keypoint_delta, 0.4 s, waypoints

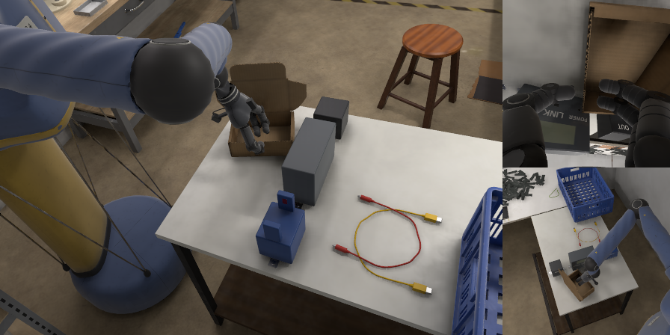R -69 825 834, 39 92 -3, 7 0 100, 36, tips 0 -29 159, 15 29 160, -15 29 160. Base. Camera 894, -9 75 66, 99 12 0

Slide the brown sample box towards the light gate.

R499535499501500509500500492t500505498i500494499m500494499 B500500500
